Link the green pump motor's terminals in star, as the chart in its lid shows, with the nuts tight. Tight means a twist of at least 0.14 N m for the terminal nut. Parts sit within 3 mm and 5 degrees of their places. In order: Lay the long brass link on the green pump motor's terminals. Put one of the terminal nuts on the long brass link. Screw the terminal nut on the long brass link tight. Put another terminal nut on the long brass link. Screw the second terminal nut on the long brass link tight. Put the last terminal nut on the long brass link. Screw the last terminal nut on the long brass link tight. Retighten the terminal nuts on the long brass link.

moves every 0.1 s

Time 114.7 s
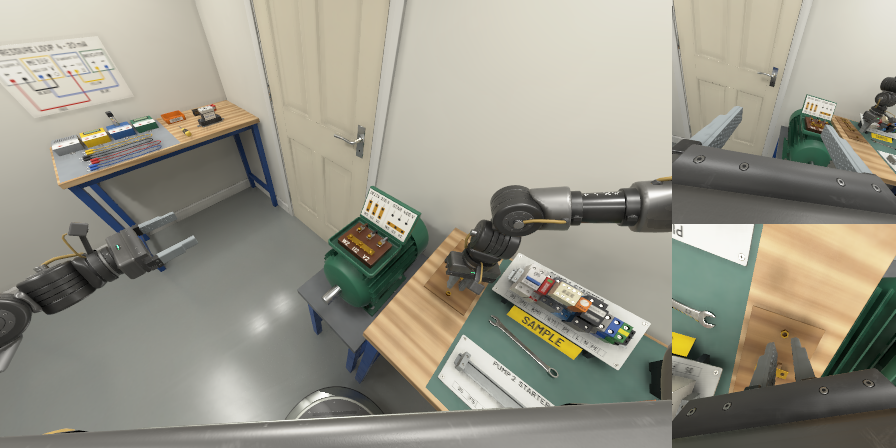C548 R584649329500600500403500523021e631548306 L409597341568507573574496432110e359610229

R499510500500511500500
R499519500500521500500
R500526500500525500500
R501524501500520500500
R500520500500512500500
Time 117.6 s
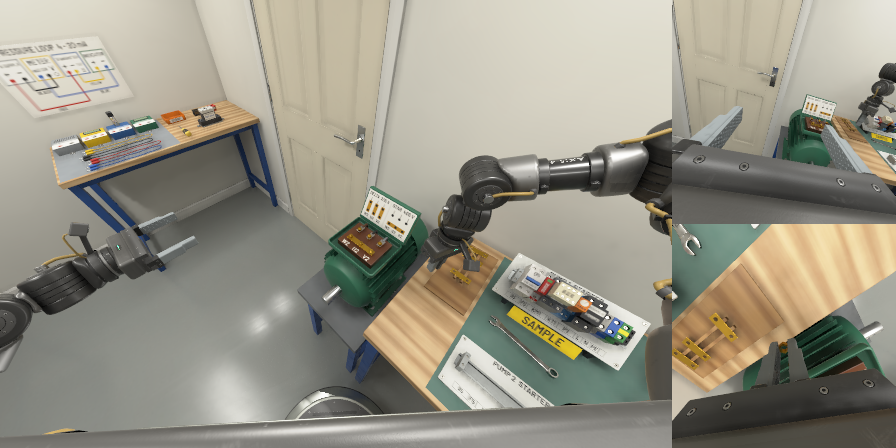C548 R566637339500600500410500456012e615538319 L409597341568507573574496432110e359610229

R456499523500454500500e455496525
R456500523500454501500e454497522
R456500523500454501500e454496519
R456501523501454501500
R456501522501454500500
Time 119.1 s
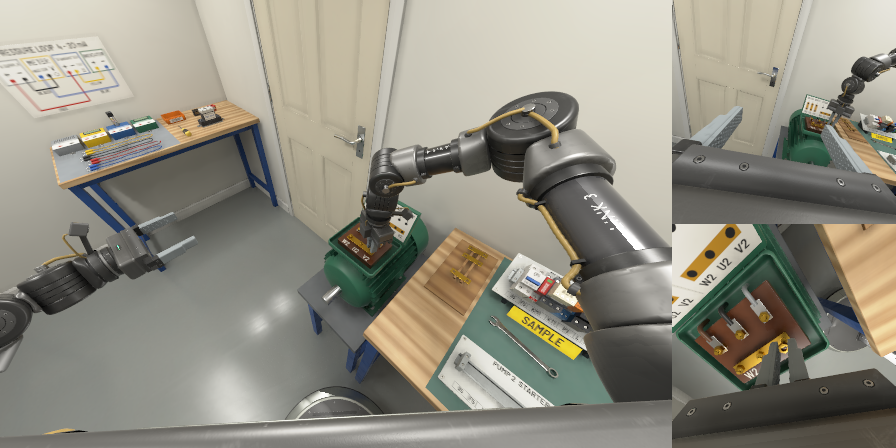C548 R527643359500600500537500407012e572540334 L409597341568507573574496432110e359610229

hold
hold
hold
R501501500500493500500
R501503501500487500500
R501503501500483500500
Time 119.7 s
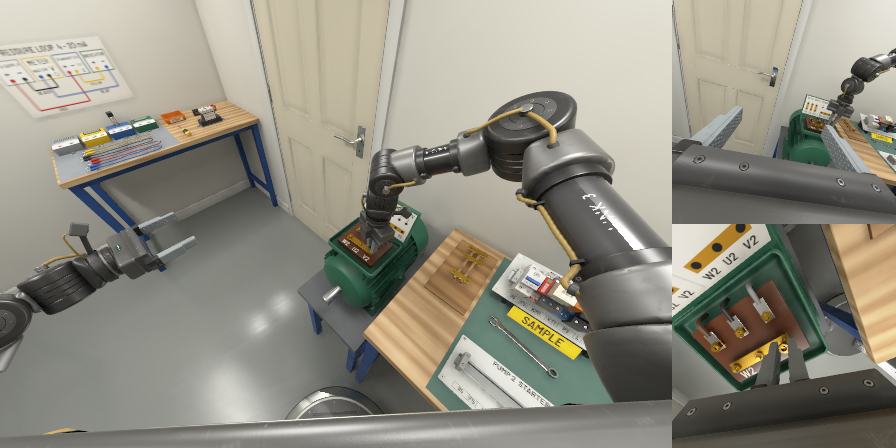C548 R527644359500600500547500412012e572539334 L409597341568507573574496432110e359610229

R500503500500483500500
R500502500500482500500
R500502499500482500500
R500501500500483500500
R500502500500483500500
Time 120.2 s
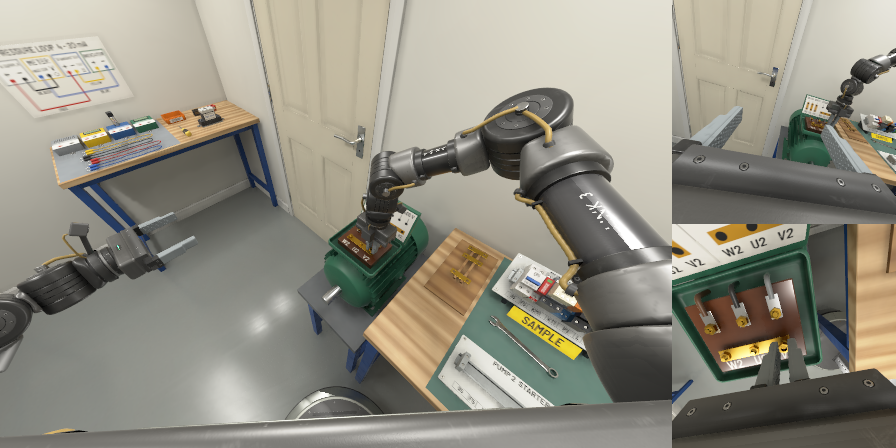C548 R527645359500600500571500430012e570538334 L409597341568507573574496432110e359610229

R500502500500483500500e494496500
R501502500500484500500
R501501500500489500500
hold
hold
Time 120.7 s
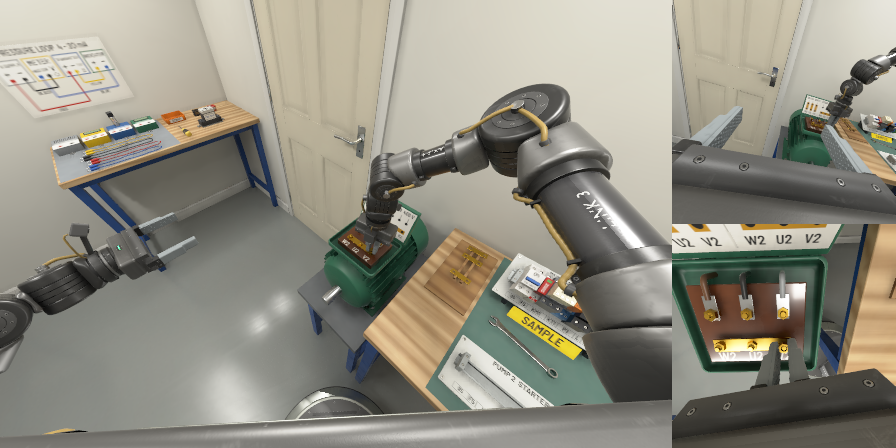C548 R527646359500600500583500444012e569537334 L409598341568507573574496432110e360610229

hold
R500501500
R500502500
R500503500
R500502500500504500500
R500501500500523500500
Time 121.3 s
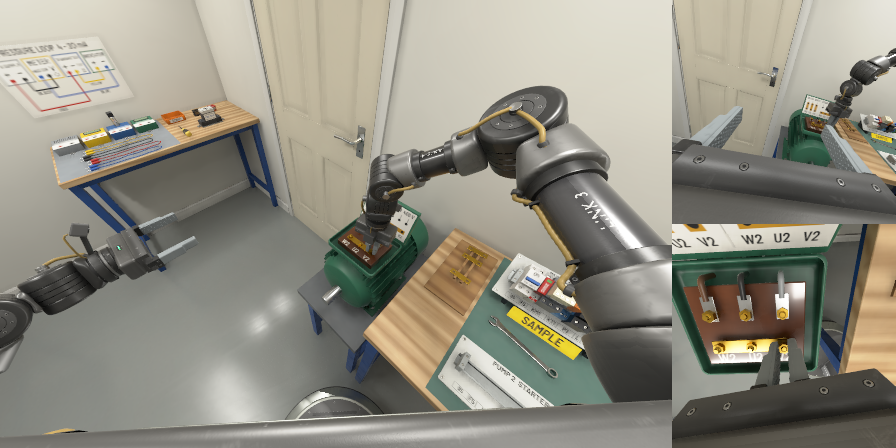C548 R527647359500600500580500441012e569538334 L409598341568507573574496432110e360610229

R500501500500545500500
R500501500500559500500
R500501500500563501500
R500501500500563501500
R500501501500562500500
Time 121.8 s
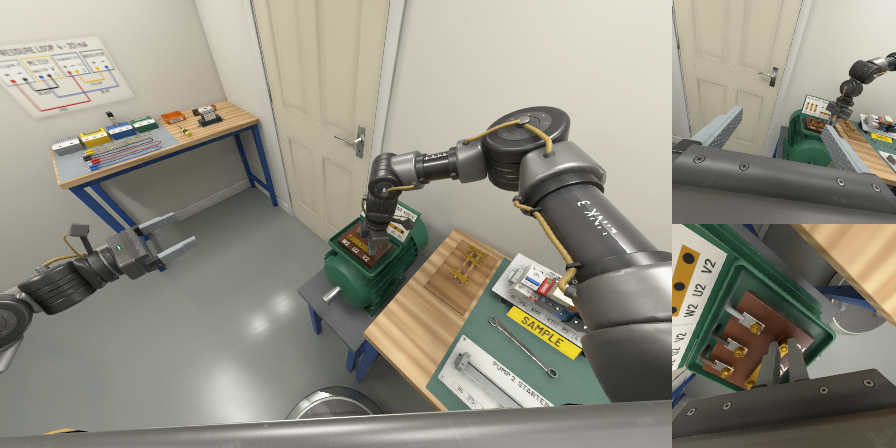C548 R527647359500600500496500400012e573544335 L409598341568507573574496432110e360610229

R500501501500563500500
R500501501500562500500e506513500
R500501501500563500500
R500501501500563500500
R500501502500563500500
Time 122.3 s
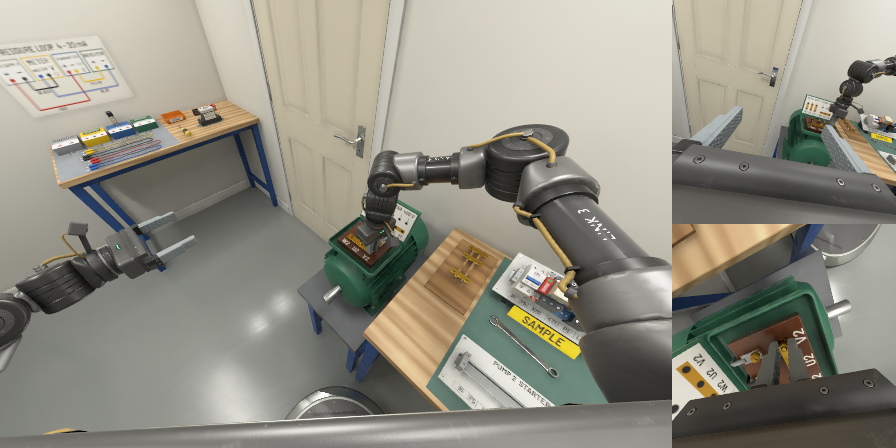C548 R527646359500600500412500453012e576550335 L409597341568507573574496432110e359610230

R500501502500563500500e502506499
R500501502500563500500
R500501502500563500500e501499499
R501501502500562500500e501499500
R501501502500563499500e498497500
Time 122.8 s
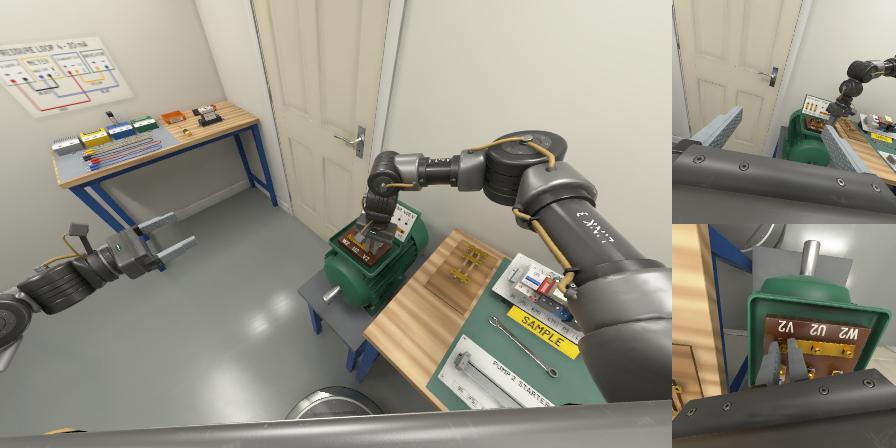C548 R527647359499600499415500553012e577553335 L409597341568507573574496432110e360610230

R501501502500563499500e499501500
R501501502500562499500e499501500
R501500501500563500500e501501500 Le499498499
R501500501500563500500e501498500
R501500501500562499500e499500500
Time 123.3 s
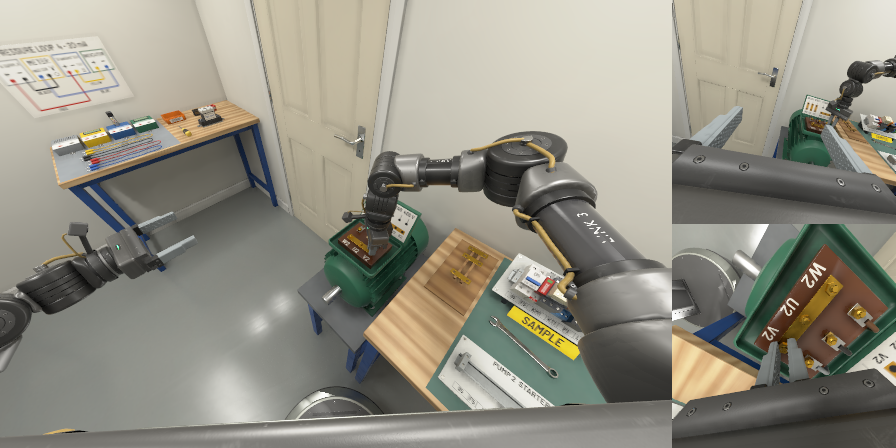C548 R527647359499600500504500600012e577553334 L409597341568507573574496432110e359609229

R501500501500563499500e499499500 Le500501500
R501500501500562499500e499501500
R501500501500562500500e501498499
R501500500500562500500e500501501
R501500500500559500500
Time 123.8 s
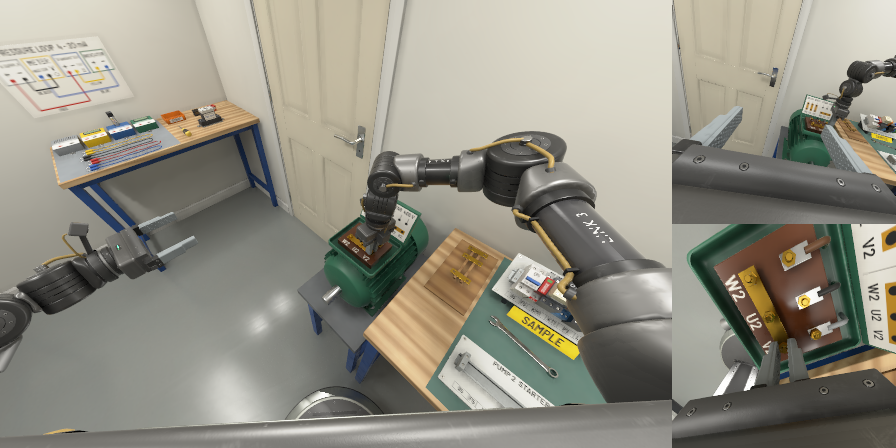C548 R527647359500600500588500547012e577553334 L409597341568507573574496432110e359609229

R501500500500539500500
R501500500500517500500
hold
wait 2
R501500500500500500510
R501500500500500500509
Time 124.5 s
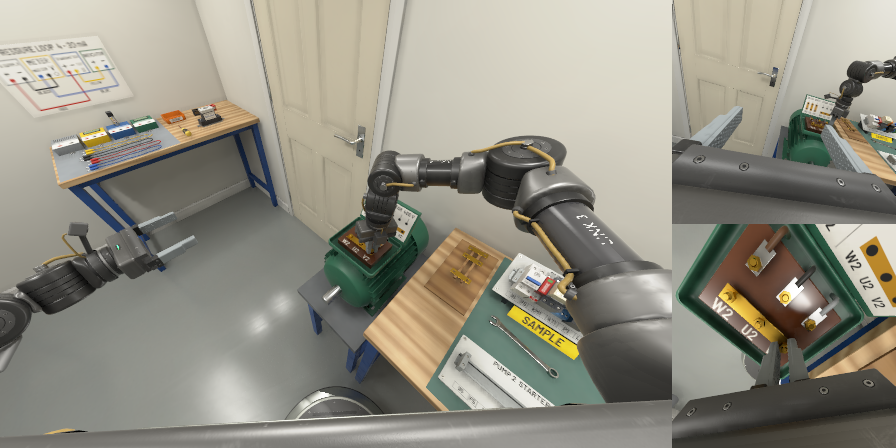C548 R527647359500600500597500524012e578555334 L409597341568507573574496432110e359609229

hold
hold
R500500500500487500500
R499500500500465500500e495490502
R499500500500447500500
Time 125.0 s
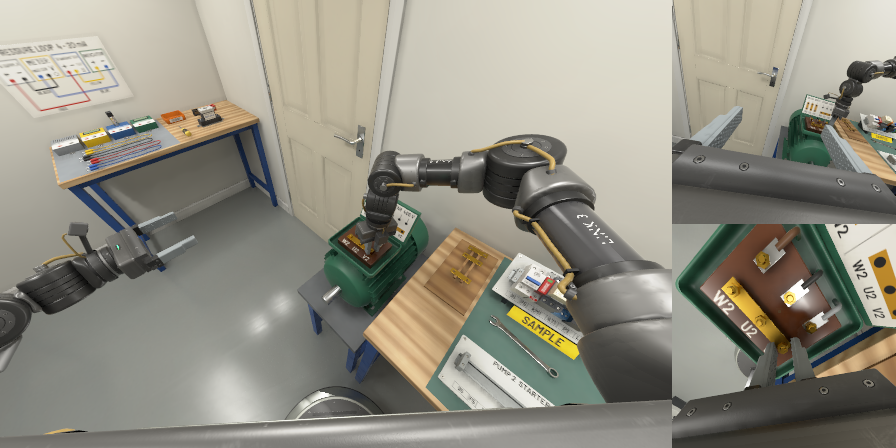C548 R527647359500600500591500542021e577553334 L409597341568507573574496432110e359609229

R500499500500440500500
R501500500500438500500e495485501
R500499500500438500500
R500500500500438500500
R500500500500437500500
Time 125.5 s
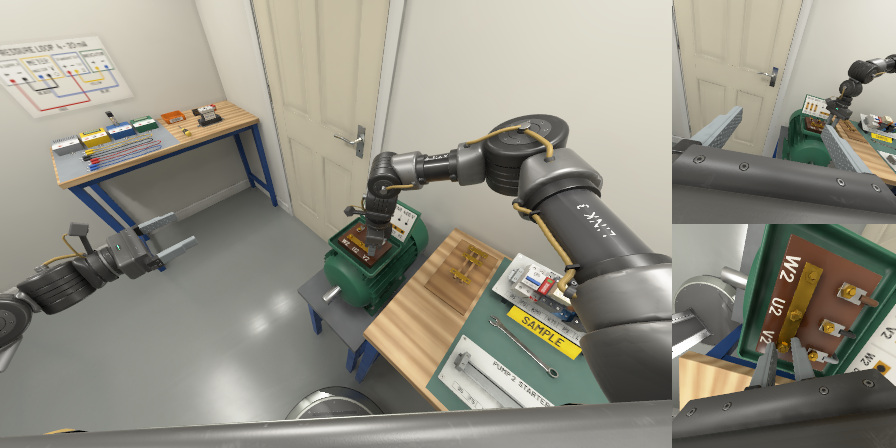C548 R527647359500600500511500599021e574547335 L409597341568507573574496432110e359609229

R500500500500437500500e492484500
R500500500500438500500
R500499500500439501500
R500500500500438501500e497495500
R500499500500437500500e500500500
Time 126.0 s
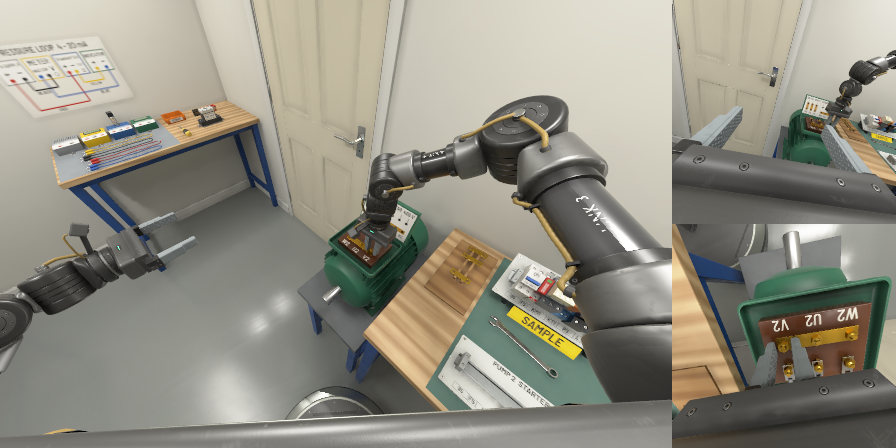C548 R527647359500600500419500559021e571541335 L409598341568507573574496432110e359610229

R500500500501438500500
R500500500500438500500e500502500
R500499500500438500500
R500501499500438500500e501501500
R501500500500438501500e501502500
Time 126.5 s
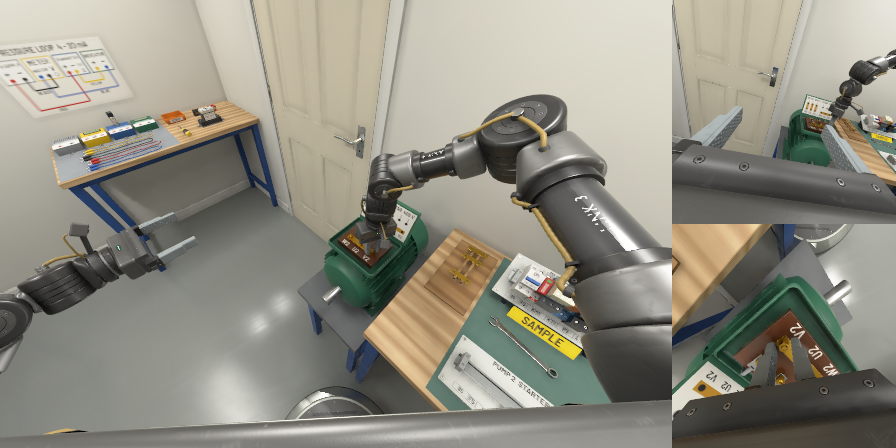C548 R527647359500600500409500460021e570540334 L409598341568507573574496432110e359610229

R501500500500438501500e502502500
R500500500500438500500e501501500
R500500500500437500500e500500500
R499500500500438500500e500500500
R500499500500438500500e499498500
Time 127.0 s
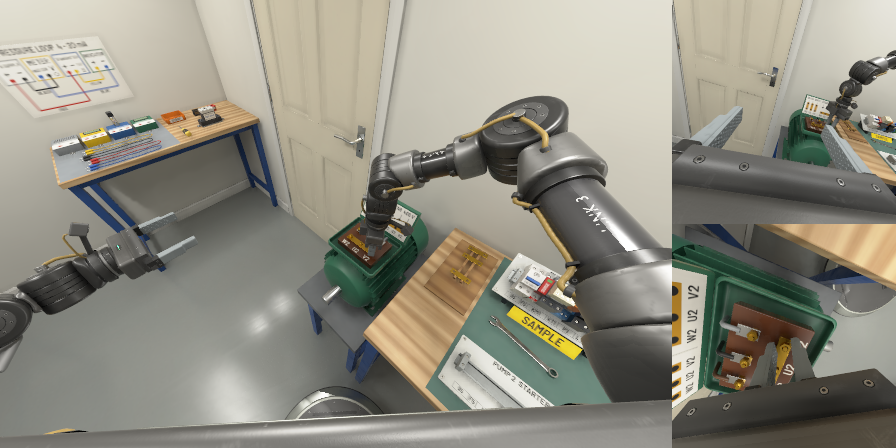C548 R527647359500600500489500401021e571541334 L409597341568507573574496432110e359610229

R500500500500438500500e499499500
R501500500500444500500
R500500500500455500500
R500500499500471500500
R500500500500486500500
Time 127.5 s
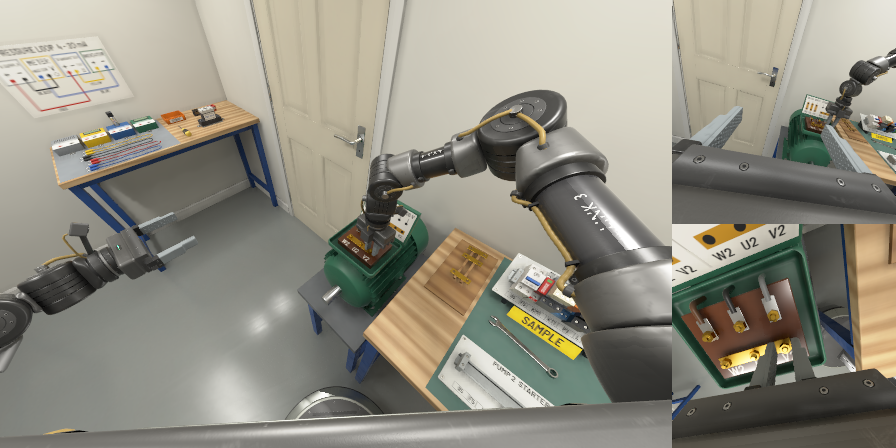C548 R527647359500600500566500425021e569539334 L409597341568507573574496432110e359610229

hold
hold
R500499500500500500479
hold
hold
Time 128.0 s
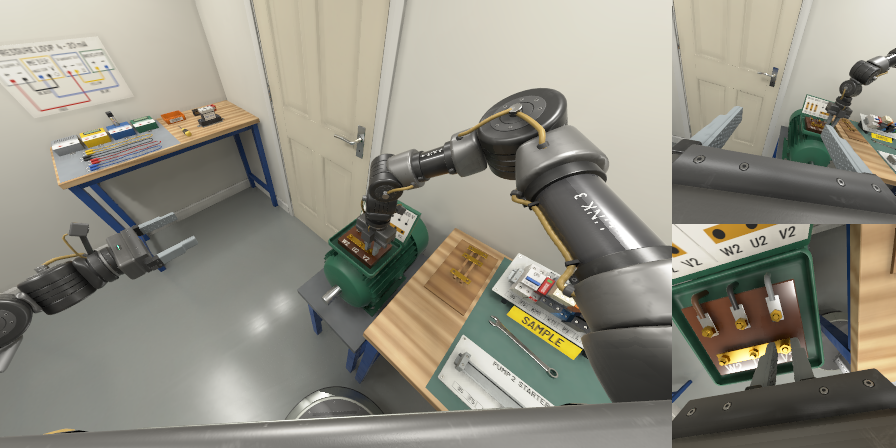C548 R527647359500600500569500428014e569539334 L409597341568507573574496432110e359610229

hold
hold
hold
R499500500500512501500
R499500500500533501500
R499500500500550500500
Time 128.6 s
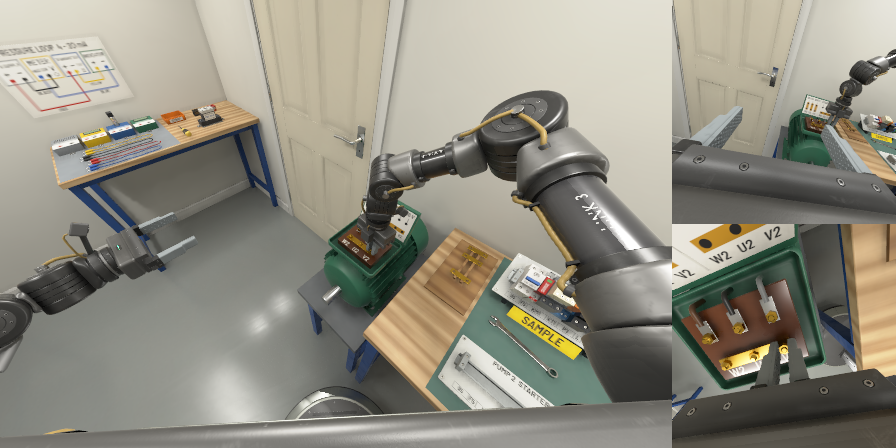C548 R527647359500600500555500417012e570540334 L409597341568507573574496432110e359610229

R499500500500557500500
R499500501500558500500
R499500501500559500500
R499500501501559500500
R499500502501559500500e506511500
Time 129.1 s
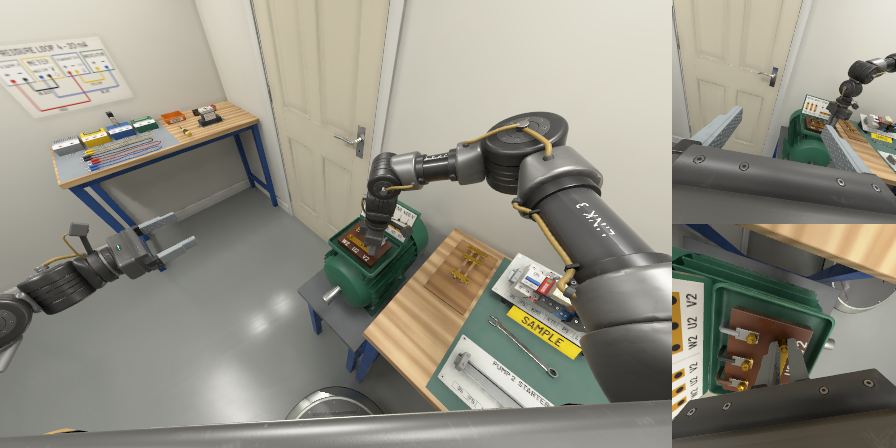C548 R527647359500600500464500407012e574547335 L409597341568507573574496432110e359610229

R499500502501559500500
R499500502501559500500
R499500503501559500500
R499500503501559500500
R500500503501559500500e502503499
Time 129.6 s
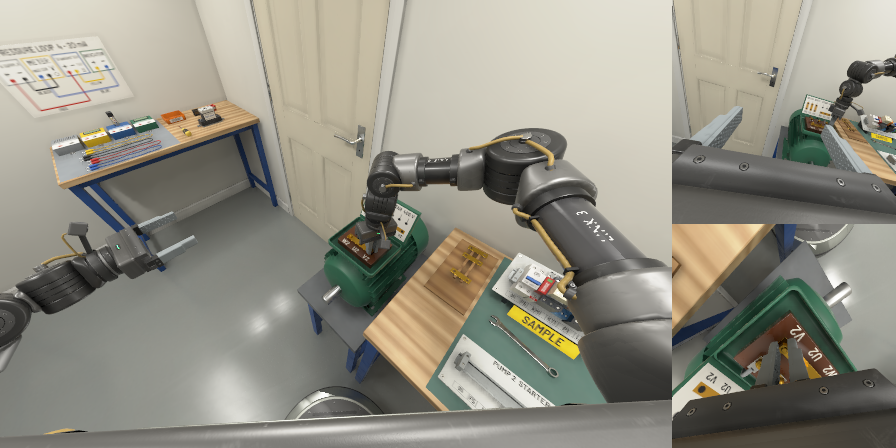C548 R527647359500600499402500478012e576553335 L409597341568507573574496432110e359609229

R500500503501560500500
R500500503501559500500e500497500
R501500503501560500500
R501500503501559500500e499495501
R501500503500559500500
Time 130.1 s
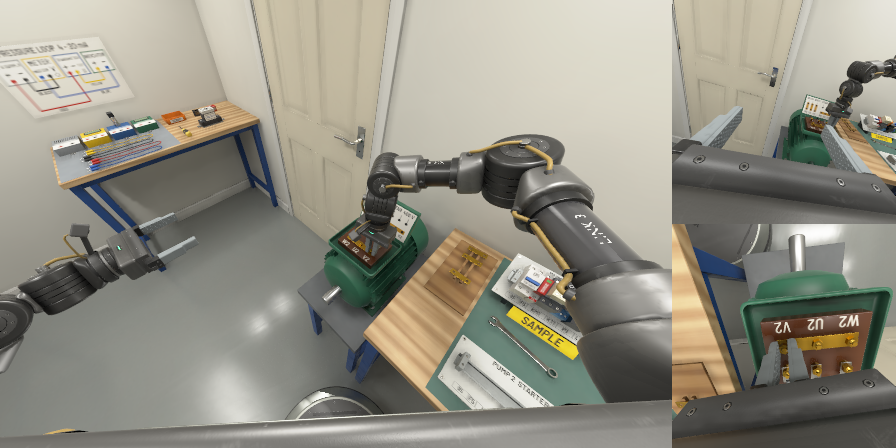C548 R527647359499600500428500569012e577554334 L409598341568507573574496432110e359610229

R501500503500558499500e498499500
R502500502500559499500e500501500
R502500502500559499500e499498500
R502500502500559500500e501497500
R502500502500559499500
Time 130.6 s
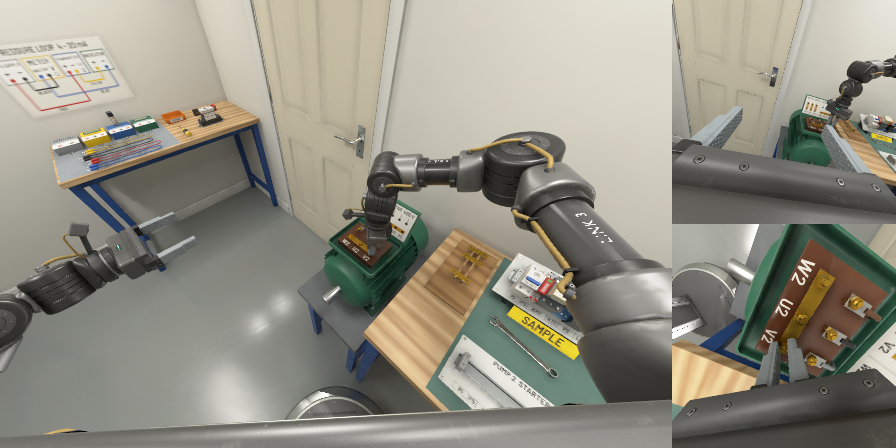C548 R527647359499600500517501599012e577553334 L409597341568507573574496432110e359610229

R502500501500559499500e499499500
R502500501500559499500
R502500501500559500500e500496501
R502500500500559500500
R501500500500558500500
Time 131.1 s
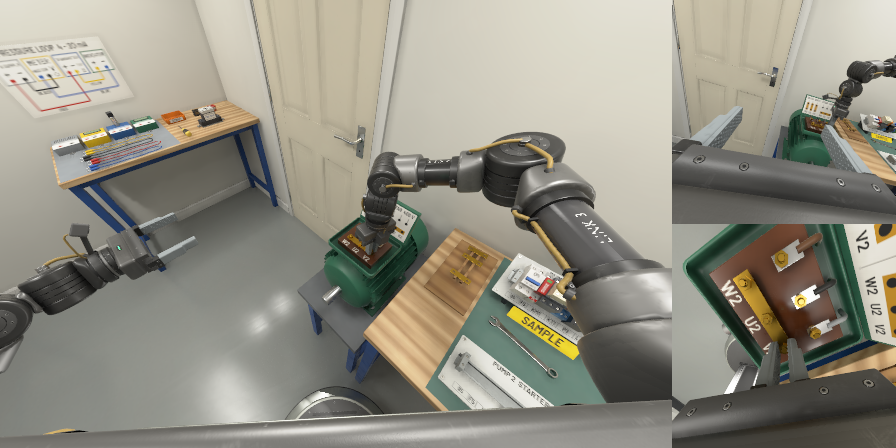C548 R527647359500600500592500540012e577554334 L409598341568507573574496432110e359610229

R501500500500546500500
R501500500500525500500
hold
hold
R500500500500500500500
